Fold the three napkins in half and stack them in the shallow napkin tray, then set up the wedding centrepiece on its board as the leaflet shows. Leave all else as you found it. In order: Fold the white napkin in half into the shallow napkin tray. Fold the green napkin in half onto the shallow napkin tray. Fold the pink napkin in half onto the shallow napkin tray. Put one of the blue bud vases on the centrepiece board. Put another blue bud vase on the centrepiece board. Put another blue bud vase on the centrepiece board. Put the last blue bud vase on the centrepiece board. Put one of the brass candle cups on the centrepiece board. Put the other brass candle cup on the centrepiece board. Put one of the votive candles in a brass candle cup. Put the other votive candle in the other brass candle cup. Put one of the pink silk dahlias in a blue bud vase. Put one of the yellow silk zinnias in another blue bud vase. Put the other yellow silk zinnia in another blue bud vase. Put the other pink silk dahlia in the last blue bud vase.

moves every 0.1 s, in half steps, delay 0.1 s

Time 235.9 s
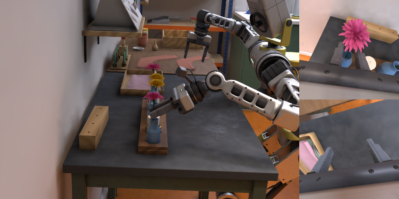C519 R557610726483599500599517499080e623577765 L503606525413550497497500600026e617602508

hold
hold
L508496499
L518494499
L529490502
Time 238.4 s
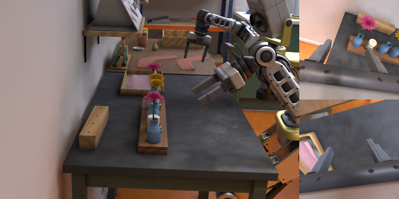C519 R557610726483599500599517499080e623577765 L536587513418557493492500600080e627611511

hold
hold
hold
hold
hold
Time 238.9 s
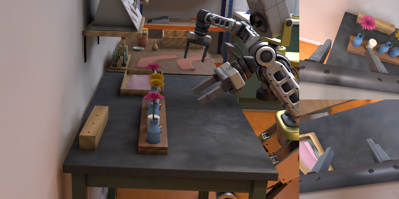C519 R557610726483599500599517499080e623577765 L536587513418557493492500600080e627611511

done
